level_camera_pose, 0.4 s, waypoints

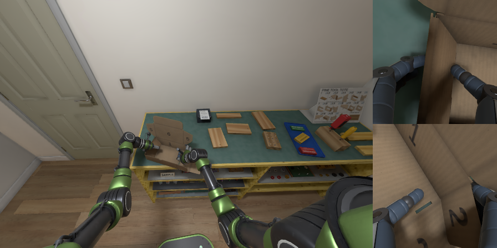R -30 812 542, -24 57 79, 66 -50 56, 48, tips 0 -25 143, 12 39 147, -12 40 146. L -238 804 571, 16 86 49, 96 -2 -27, 42, tips 0 32 145, 12 -20 146, -12 -33 146. Base. Camera 840, 0 71 71, 100 0 0
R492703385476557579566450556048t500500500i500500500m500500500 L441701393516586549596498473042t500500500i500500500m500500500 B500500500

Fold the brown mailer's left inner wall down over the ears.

R493707385479559578562447557055t500490503i500494500m500499500 L439704396517582555595500470025t500489499i500508499m500507500
